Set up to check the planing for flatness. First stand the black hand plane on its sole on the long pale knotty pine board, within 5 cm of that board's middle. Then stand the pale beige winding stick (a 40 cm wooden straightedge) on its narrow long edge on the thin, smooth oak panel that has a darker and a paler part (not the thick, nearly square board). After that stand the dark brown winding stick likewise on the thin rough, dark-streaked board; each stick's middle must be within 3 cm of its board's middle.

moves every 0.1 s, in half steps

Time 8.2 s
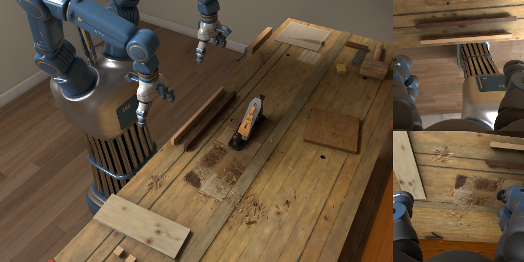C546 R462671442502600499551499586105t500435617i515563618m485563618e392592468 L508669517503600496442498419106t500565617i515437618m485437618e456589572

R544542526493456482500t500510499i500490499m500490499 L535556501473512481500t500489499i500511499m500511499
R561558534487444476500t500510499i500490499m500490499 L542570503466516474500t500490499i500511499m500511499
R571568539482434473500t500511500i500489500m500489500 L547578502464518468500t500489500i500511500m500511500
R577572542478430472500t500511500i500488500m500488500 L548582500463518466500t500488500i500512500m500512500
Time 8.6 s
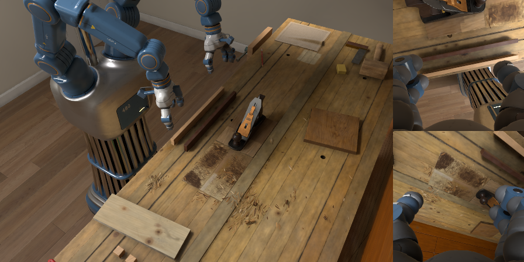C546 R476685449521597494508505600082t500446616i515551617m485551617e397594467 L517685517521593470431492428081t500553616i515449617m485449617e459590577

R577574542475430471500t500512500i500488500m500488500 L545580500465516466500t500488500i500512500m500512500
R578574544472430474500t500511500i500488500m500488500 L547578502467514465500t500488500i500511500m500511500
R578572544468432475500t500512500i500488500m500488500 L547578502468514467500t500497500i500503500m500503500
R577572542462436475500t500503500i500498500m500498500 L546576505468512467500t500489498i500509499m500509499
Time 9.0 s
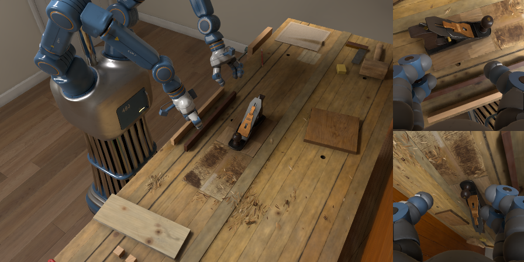C546 R493701458544589490461529587058t500459616i515539618m485539618e409601468 L527702517537576446422494438061t500543616i515459617m485459617e473601585

R574572542459440477500t500511498i500491499m500491499 L545572503470512465500t500496500i500503500m500503500
R571570544459440480500t500504500i500496500m500496500e615544650 L544572502468512464500t500492499i500506499m500506499e574622563
R574568542455440478500t500506499i500495499m500495499e614574679 L545578500469510461500t500500501i500501500m500501500e567644558
R574562536451446477500t500513496i500489497m500489497e599602677 L547580499467510460500e554662556
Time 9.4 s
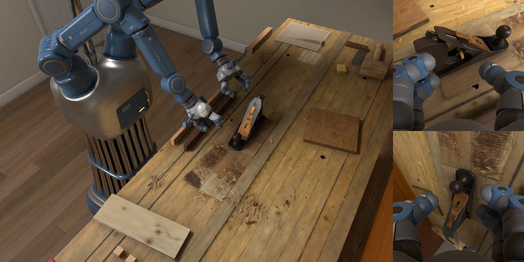C546 R506716467560579488437556555048t500464616i515535617m485535617e432611495 L536717517548553430417502445051t500537615i515463617m485463617e489627599

R569554533452452478500t500500501i500499500m500499500e572616649 L547578502469508461500
R556542528459462483500t500498501i500501501m500501501e545606609 L535566501474506467500
R537528518471476488500 L523546499482504476500t500501500
R518514508485488492500 L511524498491502487500
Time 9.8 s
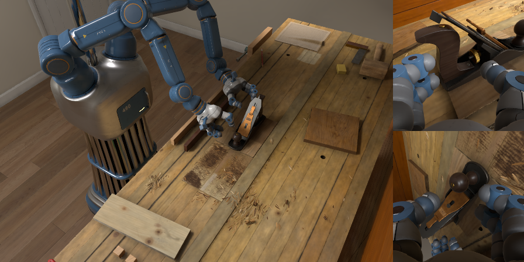C546 R518726473572567485435574517045t500466616i515533617m485533617e443632519 L544731518554527420416512447053t500539616i515463617m485463617e494657606

R507504502493496495500 L503510500
Ri500501500m500501500
R500500500
hold
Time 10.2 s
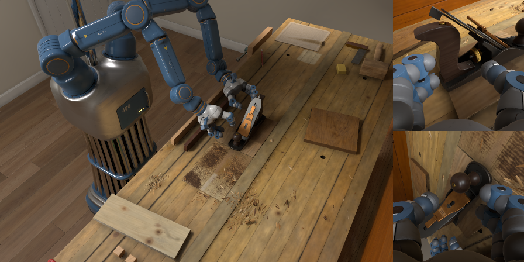C546 R520727473574565485436576513047t500464616i515534618m485534618e444635521 L545732518554525420416513447053t500539616i515463617m485463617e494659606

R503502500 L503500497
R509508498 L511500491
R517514496 L522500483499500498500
R526520493 L533502477
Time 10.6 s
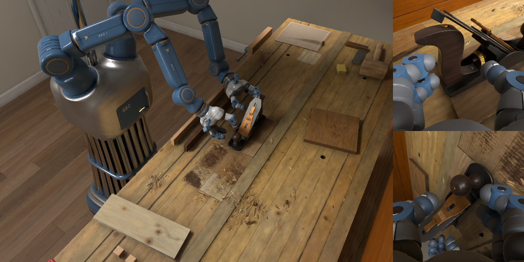C546 R522729472574565484436576513047t500464616i515534618m485534618e445637520 L548732515554524420416514447053t500539616i515463617m485463617e495660604

R529524493 L536504474
R524522495 L531504478
R519516497 L527502479500498500500
R516516497 L525502480
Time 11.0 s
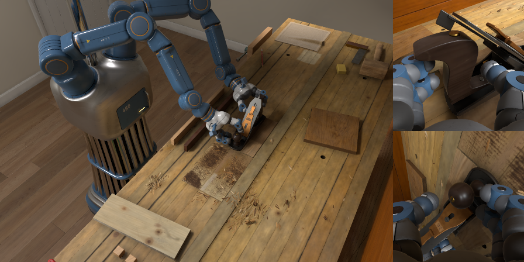C546 R528734471574566485436576513047t500464616i515534618m485534618e447643517 L555733510555524420416514447053t500539616i515463617m485463617e496664599

R517514496 L524502482
R516512497 L519504486
R510508496 L515502492
R503502500 L506500498
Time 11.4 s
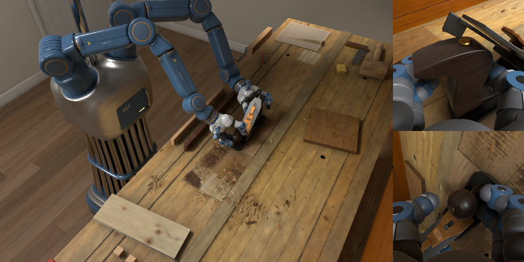C546 R531737470574566484436576513047t500464616i515534618m484534618e448646514 L560734507555524420416514447053t500539616i515463617m485463617e497666595

hold
hold
hold
R503502500t500505500i500495500m500495500 L502500499t500494499i500504500m500504500
R504504499t500511500i500489500m500489500 L503498497498498501500
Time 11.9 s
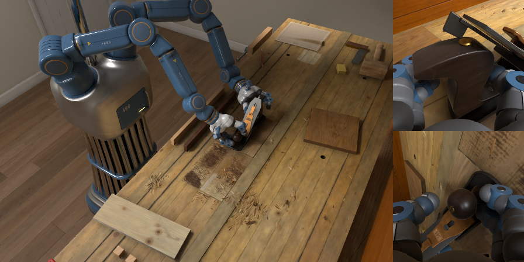C546 R531737471574565485436576513044t500466616i516533618m484533618e448647514 L560734507555524420417513446050t500537616i515464617m485464617e497667595

R503506497t500512500i500488500m500488500 L503498495i500504500m500504500
R503506497t500513500i499487500m501487500 L503500495498496501500t500495500i500504500m500504500
R505508496t500510500i499489500m502489500 L502500496t500496500i500504500m500504500
R506506498t500506497i499495498m502495498 L502498496498496501500t500496500i500504500m500504500
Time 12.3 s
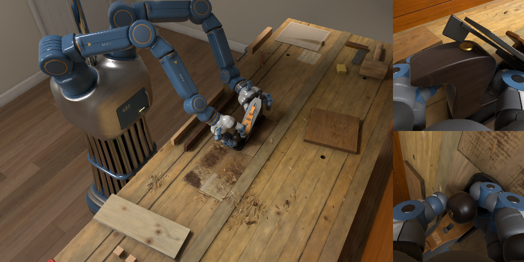C546 R532738470574565485436576513022t500477617i517521618m481521618e448648513 L560734506557524421418512444041t500532616i515469617m485469617e497667594

R505506496t500513491i498491494m504491494 L503498495500496503500t500496500i500504500m500504500
R505506496t500518486i497488491m504488491 L503498495500496503500t500496500i500504500m500504500
R503504497t500516488 L503498495498496501500t500496500i500504500m500504500
R500502497t500513491 L502498496498496501500t500496500i500504500m500504500
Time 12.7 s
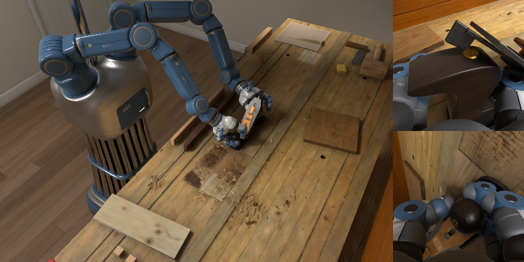C546 R534739470574565485436576514004t500486610i519513612m479514612e449650512 L561734505559524423419510442033t500528616i515473617m485473617e498667593

R499502496t500511493i497492496m506492496 L502498496498496501500t500501500i500504500m500504500
R499500493t500508496i497494498m506494498 L502496493498496501500i500504500m500504500
Rt500508496m506494498 L502496493498496501500i500504500m500504500
R498498494t500507496i496495498m506494498 L501496492498496501500i500504500m500504500
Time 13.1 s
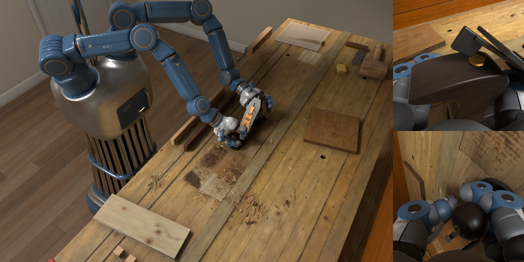C546 R535739470574565485436576514000t500490609i519510611m479511611e449650511 L562734504561524424421509439029t500528616i515476617m485476617e498667592

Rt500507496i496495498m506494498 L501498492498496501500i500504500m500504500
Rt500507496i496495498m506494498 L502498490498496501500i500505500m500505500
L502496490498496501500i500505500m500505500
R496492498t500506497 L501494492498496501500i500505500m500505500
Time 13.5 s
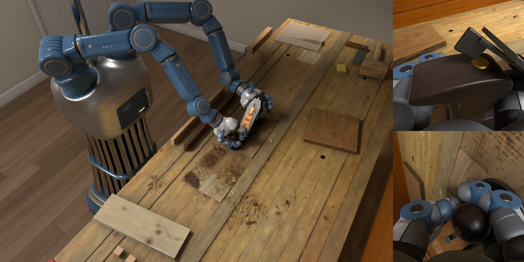C546 R535740469574566485436576514000t500492609i520508611m479509611e449651511 L563734503562524426422507437025t500528615i515481617m485481617e498668590

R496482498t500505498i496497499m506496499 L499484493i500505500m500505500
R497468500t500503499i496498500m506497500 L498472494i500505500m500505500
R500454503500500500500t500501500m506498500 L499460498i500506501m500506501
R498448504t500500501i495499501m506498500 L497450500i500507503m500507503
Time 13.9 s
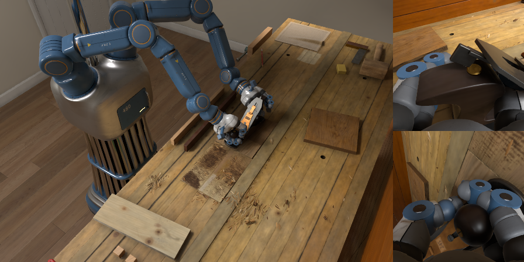C546 R535734469574566484436575513000t500494609i521508612m480509613e448646511 L563729502563524426423508437021t500529616i515486618m485486618e498664590

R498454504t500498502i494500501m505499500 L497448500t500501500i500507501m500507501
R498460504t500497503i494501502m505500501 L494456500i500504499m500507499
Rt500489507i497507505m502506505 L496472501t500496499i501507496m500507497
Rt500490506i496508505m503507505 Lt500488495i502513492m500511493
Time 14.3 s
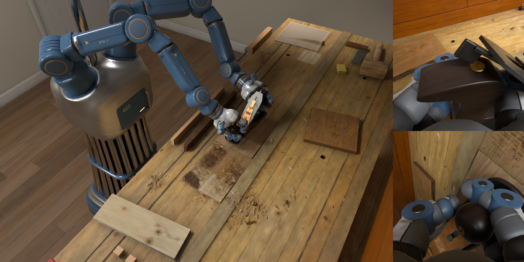C546 R535728469574566484436576514002t500489613i522513616m479514616e447640510 L563723502563524426423507437015t500530616i513492620m485493619e498658592

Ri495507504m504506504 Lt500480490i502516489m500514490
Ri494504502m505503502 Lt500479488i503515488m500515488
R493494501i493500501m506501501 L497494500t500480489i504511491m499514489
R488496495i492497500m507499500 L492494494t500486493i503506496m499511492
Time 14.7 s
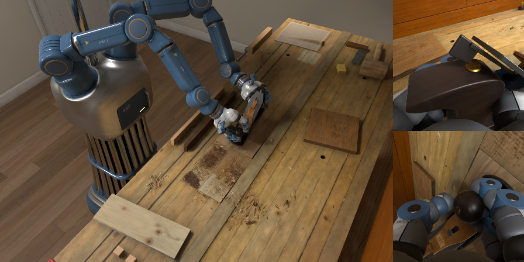C546 R535728469574565485436576514016t500483616i522523620m480520620e447640510 L563723502563523426423507437000t500516610i515503612m485503612e498658592

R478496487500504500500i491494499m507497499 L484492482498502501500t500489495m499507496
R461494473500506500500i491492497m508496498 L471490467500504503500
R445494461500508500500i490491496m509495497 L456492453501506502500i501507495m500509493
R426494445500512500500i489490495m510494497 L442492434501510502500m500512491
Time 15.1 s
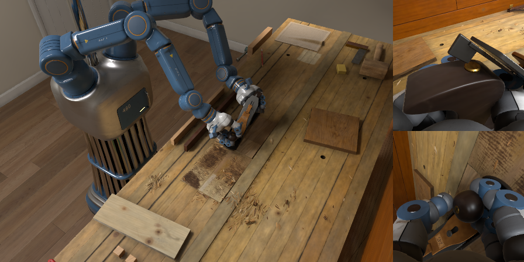C546 R526728462573565481437576517015t500482616i521522620m480519619e446639511 L556722493558523422419508442000t500514610i514502614m485501615e499658588

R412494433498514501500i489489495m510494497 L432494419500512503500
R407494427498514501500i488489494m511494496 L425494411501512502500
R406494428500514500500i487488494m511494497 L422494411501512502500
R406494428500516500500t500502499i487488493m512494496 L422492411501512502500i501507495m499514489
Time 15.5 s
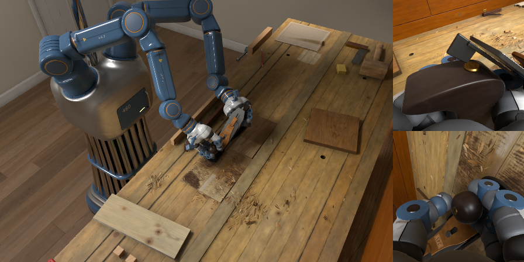C546 R506728446571565473439576524014t500481617i520520619m480518618e446636509 L539722473549523416413507451000t500514610i514503614m485500615e499658577

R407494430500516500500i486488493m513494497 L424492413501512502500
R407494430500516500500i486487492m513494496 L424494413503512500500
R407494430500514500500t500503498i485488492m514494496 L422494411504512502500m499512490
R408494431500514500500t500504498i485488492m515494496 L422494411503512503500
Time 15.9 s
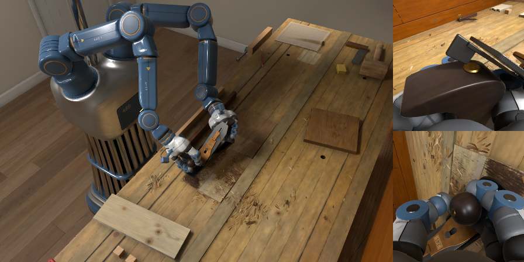C546 R487728430567565465442576531013t500481617i520517617m481516617e445635502 L523722453540523411408507461000t500514610i514502614m485502614e498660563

R408492431498516501500i484488493m515494497e492490448 L421494412501512502500m499511491
R408494434498516501500i483488493m516494497e491492447 L422494414503514500500m499510492
R410494433500514500500t500505498e491496447 L424492413503514500500
R410494433500514500500i482488493m516495497 L422494414503512500500
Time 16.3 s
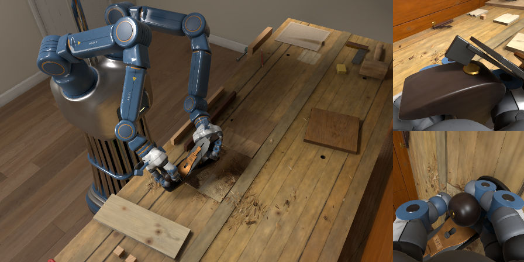C546 R467728414562566458446575537011t500481617i519516617m481515617e444634490 L506722433529523407404507472000t500514610i514503614m485502614e494662548

R410494433500516500500i482489492m517495496 L421494412503512500500
R411492434500516500500t500506497 L422494414503512500500
R411492434500514500500i481489492m518495496 L422492414503512500500t500491494i502506496
R412492436498514501500 L422492414503512500500
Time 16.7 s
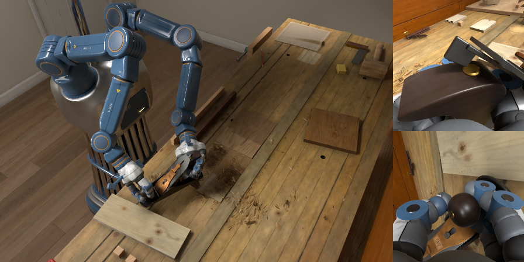C546 R448727399557566451450575543011t500482617i519515617m482515617e440635476 L489722413519523404402507482000t500514610i514502614m485502614e486666532

R412494436498514501500t500506497i480489492m519496496 L422494414503512500500
R415494439500514500500t500507497 L425494420503512500500
R420494442500514500500 L429492424503512500500i501508494
R434494452497512500500t500507496i479489491m520496496 L441492435503510500500
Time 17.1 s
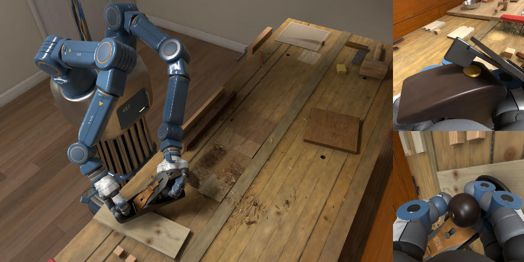C546 R431727385552566445455575548010t500482617i519516617m482515617e434637462 L473722395509523403401507493000t500513610i514502614m485502614e473672518

R444496464498510501500 L452494449503508500500
R454498469500508500500t500507496i478489491m521497496 L460496458503506500500i501506495
R458504473500506500500 L463502461501504502500
R467516481498504501500i478489490m522497495 L474516470501504502500
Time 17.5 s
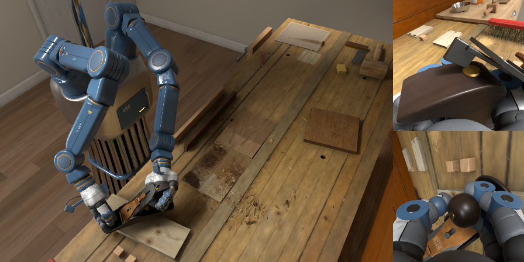C546 R421729377549566443458575551010t500482616i518516617m482515617e429640455 L464723385503522403400507498000t500513609i514502614m485502614e462679510

R478528490498504501500t500508496i477489490 L486528483
R493528498 L499528496e467532489
R497522503m523497496 L503520500e476518491
R497514505i476490490 L503514500e481512490
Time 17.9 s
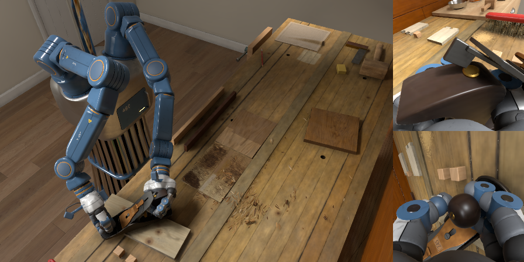C546 R420736376548566442458575551010t500482616i518516617m482515617e428646452 L463730384503522403400508499000t500513609i514502614m485502614e455688509

R494510505m524498496 L501512502
R497506505i475490489m524498495
Ri475491490m525498495 L504502499i500506496m500511491
Rm525499495
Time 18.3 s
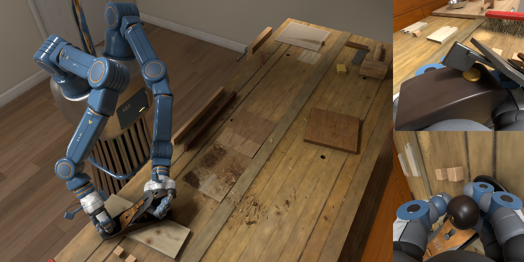C546 R420736376548566442458575551009t500482616i517514616m482514616e428647451 L462731384503522402400508499000t500513609i515502614m485502614e454689508

Rt500509496i474492491m526500496
R498502501t500505496i474496491m526503496 L503504497t500494497i499505497m500508494
R499502498500496500500t500499496i473503492m527510496 L502502499504496502500t500498499i500502499m500503498
R499500496500494500500t500491496i472510492m527518495 L503504503504494502500t500501500i500499500m500499499
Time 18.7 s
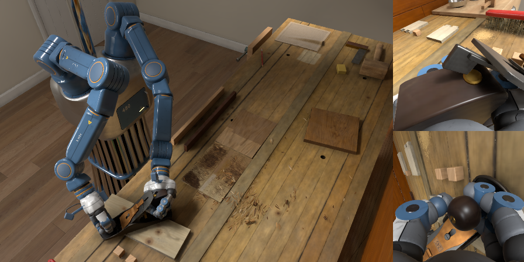C546 R420736376549566443457575550011t500482614i517516615m482516616e428647451 L462731384504523403400508498000t500513610i515501615m486501615e454689508

Rt500484497i472517492m527524494 L504502505t500501500m500497497
Rt500482499i472517493m527524494 L502502506503500500500t500502500i500499501m500495499
R496502501t500487502i473517493m527523494 L504502507t500503500i500498501m500495498
R494502505t500493503i472516495m528521496 L502502509503504497500t500508502i500493504m500490501
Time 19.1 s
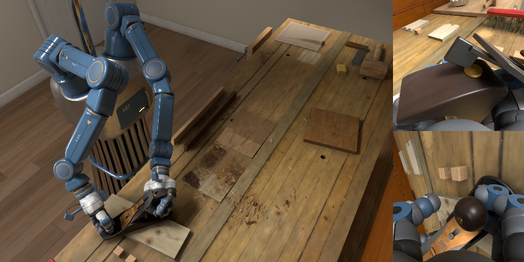C546 R420735375550565443458576550042t500466614i516529613m482531613e428647451 L463731385504523403400508498000t500516610i515501615m485497612e456688509

R491504508i472514495m528518496 L504500510t500519504i500480501m500479505
R494504505m529516497 L504502510502506499500t500527505i501458494m500477505
R495506504i473510496m530512497 L499504508502506499500t500534502i501458496m500477504
R497506505498498501500 L495506507503506497500t500532499i501473500m500481502e512492505
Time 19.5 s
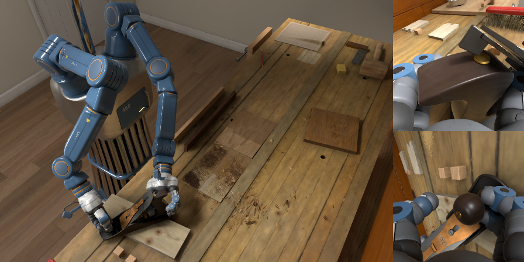C546 R419734376549566443457575550050t500464616i515535613m482539614e428645451 L464731387502523403401510501046t500542615i515470614m485476617e459688511

R495506507i472508497m531510497 L491502505503506497500t500526497i500487503m500485501e510488502
R495506507i472507498m532508497 L488504505502506499500t500518496i500497503e507492502
R501502504i490502502m512497500 L490502504499504498500t500511497e503494500
R498498507i503495502m500490501 L491502505500504497500t500507499e503494500
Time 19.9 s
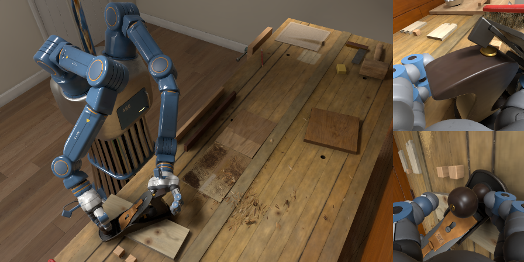C546 R418734377549566443457575549057t500464616i507541616m491546617e428646451 L464732389499523403401512504070t500556613i515463617m485465618e461686511

R497498508i507494501m496489500 L491502505502506499500t500504500e503494500
R495498507i508495500m495490499 L491502505t500501501e504494499
L491502505500504500500t500498502
R497496505i504499500m495497500 L491502505t500496502
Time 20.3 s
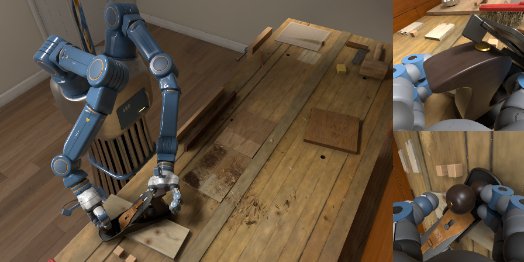C546 R418734379549566443457575549049t500464616i515535617m487536617e428645452 L464732390496524403401513507070t500556615i515463617m485464618e462685512

R494492508 L491500511t500495502
R489488512i500499500 L490496522t500494501
R483480520m499499500 L488494537t500494501
R477470525m500499500 L485492550t500494500
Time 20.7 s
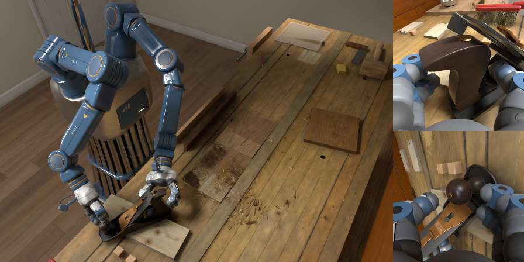C546 R415731382549566443457576549048t500464616i516535617m484535617e428643452 L461731396496524403401513507064t500550616i515463617m485464618e468681515

R477466528i499500500m501499500 L482492555t500494500
R476468527 L482492553502502499500t500494500
R482476521 L487494540t500494500
R488486513 L493496525t500494500
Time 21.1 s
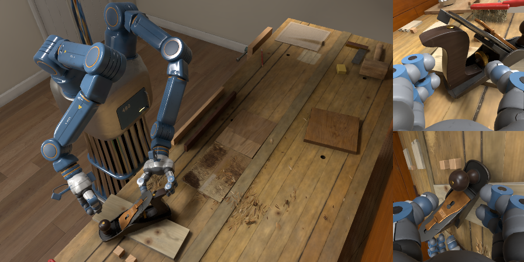C546 R411725387549566443457576549048t500464616i515534617m485534617e428637454 L458729406496524403401514508057t500543616i515463617m485464618e475672520

R495492507 L495498512t500494500
hold
hold
hold
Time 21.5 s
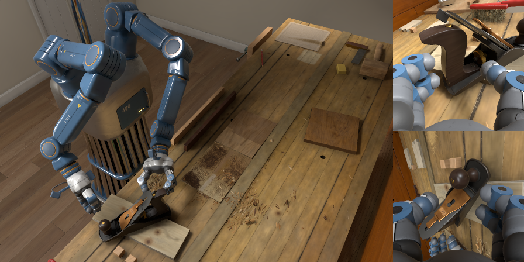C546 R410724388550566443457576549048t500464616i515534617m485534617e427636454 L458729407495524403401514508053t500539616i515463617m485464618e476671521

R498486501 L502498511502498506500t500497500i500502500m500503500
R495470504 L507496526508494515500t500492500i500508500m500505500
R491444511e497458521 L514492546517486528500t500495500i500510500m500505500
R488420513e494440532 L521490567526480541500t500494500i500505500m500505500
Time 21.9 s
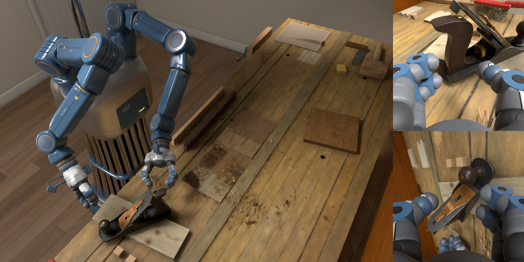C546 R409715389549566443457575549048t500464616i515534617m485534617e427631457 L460728414498533405400497501042t500533616i515469617m485468618e479666524

R486412515 L527488583531472550500t500494500i500505500m500505500
R488416516 L528488593532466555500t500498500i499500500m500501500
R491436511 L528490595533460556500t500495498i500505499m500505499
R494460505 L530492596532456555500t500498500i500502500m500503500
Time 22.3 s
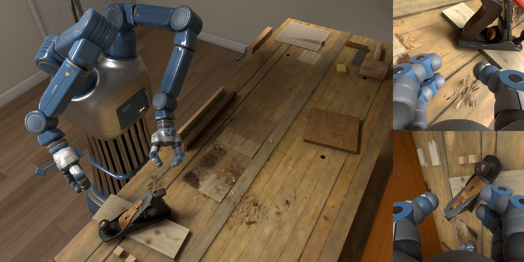C546 R407699392549566443457576549048t500464616i515534617m485534617e424617465 L467726434504555416413461470035t500529616i515472617m485471617e486648533

R497482503 L532492594532454552500t500495499i500503499m500504499
L530494596532452552500t500492497i500505498m500506498
L530494596532450549500t500499500i500501500m500502500
L532498597531448545500t500502501i500499501m500500501
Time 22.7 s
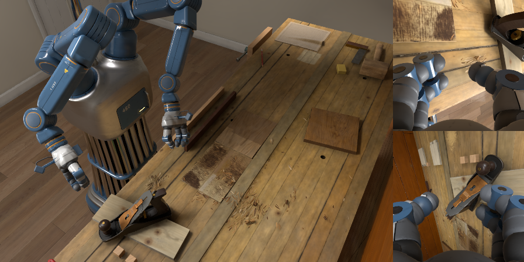C546 R407698392549566443457575549048t500464616i515534617m485534617e423615466 L474725456508575434450446433027t500524614i515475616m485475617e485631543

L530500596529442539500m500498501
L530502596527436534500t500503501i500499501
L530504596526434530500e455432497
L532506594526434527500e447438485
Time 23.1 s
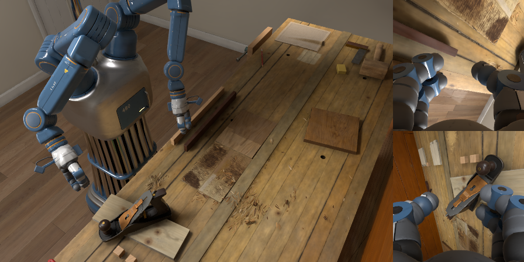C546 R407698392549566443457576549048t500464616i515534617m485534617e423615466 L480726477513589456501455411032t500528616i515473617m485474617e478616546

L531508593527434524500e450450482
L531510590526432520500e472470498
L529512591524432516500
L530514596526432515500
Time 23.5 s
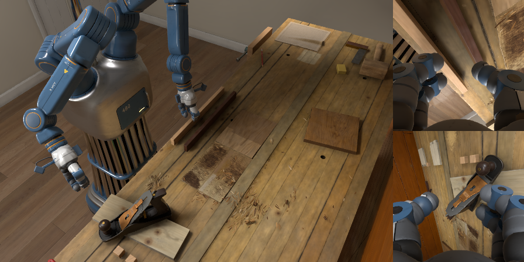C546 R406698392549566443457575549048t500464616i515534617m485534617e423615466 L486728494516596478546473416032t500528616i515474617m485474617e472609546

L528514587523434512500
L523512575520442504500
L518508554514458501500
L509504532510474499500
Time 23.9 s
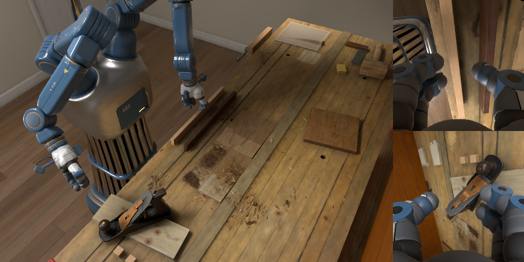C546 R407698392549566443457575549048t500464616i515534617m485534617e423615466 L492730511516599499580487442032t500528616i515474617m485473617e475609549

L506502516504488499500
hold
hold
hold
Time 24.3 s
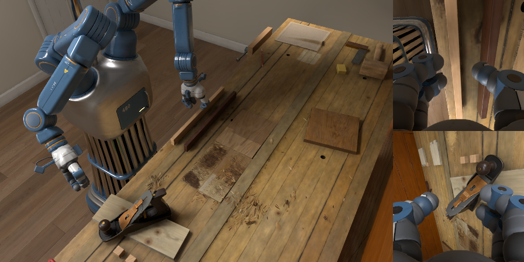C546 R407698392549566443457575549048t500464616i515534617m485534617e423615466 L492731513516599501582487444032t500528616i515474617m485473617e475610549

L500510500
L500522500503500500500
L500534500
L500540500
